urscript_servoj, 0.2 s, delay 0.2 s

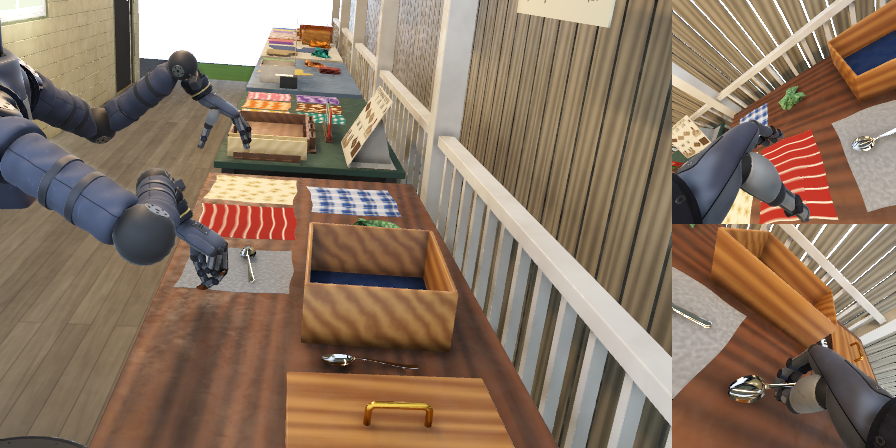R joints 63 39 -89 125 28 -99 105, 453 -132 81, 0 0 -100, 93 -36 0, 0, tips 16 42 124, 24 54 125, 6 51 125, -10 41 60, -21 41 54. L joints 47 48 -23 112 48 -97 31, 555 302 262, 0 0 -100, -100 0 0, 96, tips 15 12 123, 21 -106 124, 4 -106 125, -13 -107 122, -28 -104 102. Torso joints 694. Base. Camera 251 -1453 686, 32 89 -33, 95 -31 8
servoj([1.1046, 0.6785, -1.5616, 2.1735, 0.4919, -1.7249, 1.8281]) # right
rq_move(255) # right
set_thumb([0.016, 0.042, 0.124]) # right
set_index([0.024, 0.054, 0.125]) # right
set_middle([0.006, 0.051, 0.125]) # right
set_ring([-0.010, 0.041, 0.060]) # right
set_little([-0.021, 0.041, 0.054]) # right
servoj([0.8202, 0.8358, -0.4005, 1.9462, 0.8423, -1.6974, 0.5460]) # left
rq_move(0) # left
set_thumb([0.015, 0.012, 0.123]) # left
set_index([0.021, -0.106, 0.124]) # left
set_middle([0.004, -0.106, 0.125]) # left
set_ring([-0.013, -0.107, 0.122]) # left
set_little([-0.028, -0.104, 0.102]) # left
set_torso([0.694])
set_base([0.000, 0.000, 0.0000])

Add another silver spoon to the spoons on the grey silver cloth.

servoj([1.1208, 0.4573, -1.5235, 1.9520, 0.5197, -1.7670, 1.8351]) # right
set_thumb([0.015, 0.043, 0.123]) # right
set_index([0.023, 0.053, 0.124]) # right
set_middle([0.006, 0.050, 0.124]) # right
servoj([0.8208, 0.8359, -0.3998, 1.9463, 0.8436, -1.6981, 0.5461]) # left
set_base([0.000, 0.000, -0.0001])
